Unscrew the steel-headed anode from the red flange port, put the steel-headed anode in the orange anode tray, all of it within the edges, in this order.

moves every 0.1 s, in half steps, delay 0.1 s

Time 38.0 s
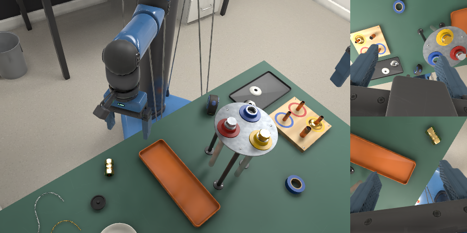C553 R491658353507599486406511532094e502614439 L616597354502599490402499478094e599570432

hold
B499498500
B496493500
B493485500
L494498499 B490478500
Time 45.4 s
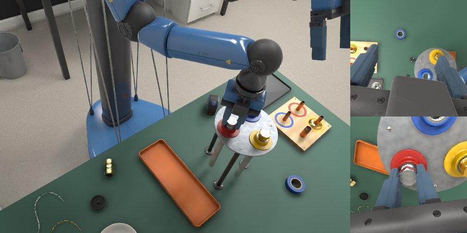C553 R559646355499600500595500470027e493601397 L607592371529582451414499449094e560598450

R501500498500436500500
R501500498500418500500
R500500500500406500500
R500500500500402500500
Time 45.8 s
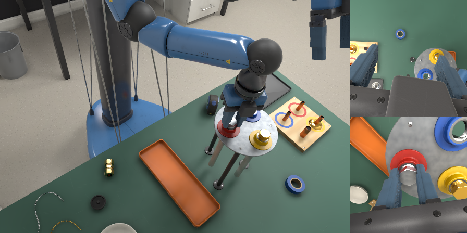C553 R559646355500600500598500522027e493601397 L607592371529582451414499449094e560598450

R500500500500400500500
R500500500500400500500
R501500498500400500500
R501500498500400500500
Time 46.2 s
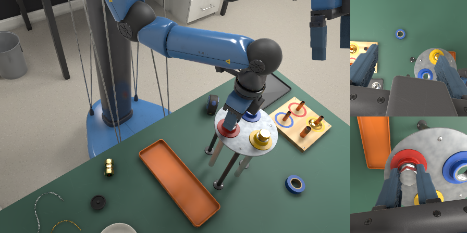C553 R559646356500600500556500583027e493601397 L607592371529582451414499449094e560598450

R501500498500400500500
R501500498500402500500
R501500498500402500500
R499500497500400500500
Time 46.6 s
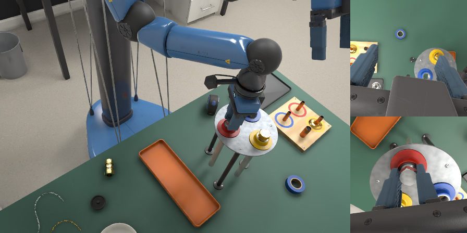C553 R559646356500600500484500599027e493601397 L607592371529582451414499449094e560598450

R499500497500400500500
R499500497499400502500
R501500498499400502500
R501500498500402500500
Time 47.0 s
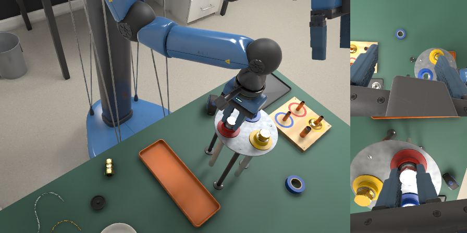C553 R559645356500600500420500560027e493601397 L607592371529582451414499449094e560598450

R501500498500402500500
R499500497500400500500
R501500498500400500500
R501500498500400500500
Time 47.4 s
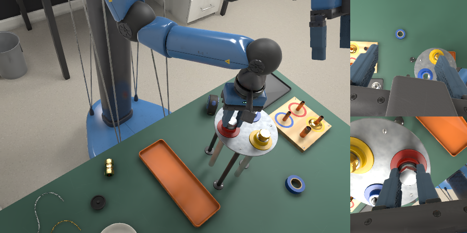C553 R559645356500600500401500489027e493601397 L607592371529582451414499449094e560598450

R501500498500408500512
R501500498500442500500
hold
hold
